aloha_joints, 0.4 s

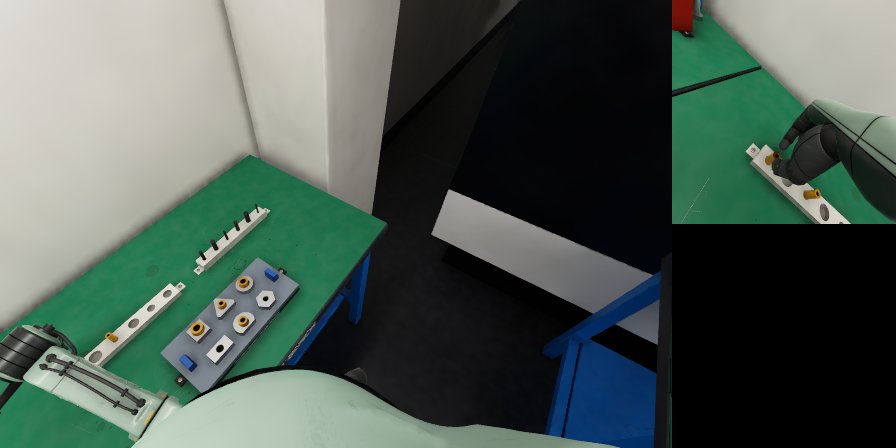R joints -45 22 91 -2 -77 3, 528 459 70, 0 0 -100, 75 66 0, 8, tips 20 37 148, 21 76 149, 8 53 88, -13 48 79. Torso joints 664. Base. Camera 100 -31 819, 58 -26 -77, -41 -91 0
[-0.778, 0.390, 1.596, -0.036, -1.342, 0.051, 0.07, 0.020, 0.037, 0.148, 0.021, 0.076, 0.149, 0.008, 0.053, 0.088, -0.013, 0.048, 0.079, 0.664, 0.000, 0.000, 0.000]

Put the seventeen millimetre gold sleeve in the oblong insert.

[-0.783, 0.379, 1.566, -0.045, -1.301, 0.066, 0.10, 0.020, 0.034, 0.149, 0.021, 0.078, 0.150, 0.008, 0.053, 0.089, -0.013, 0.048, 0.080, 0.664, 0.000, 0.000, 0.000]
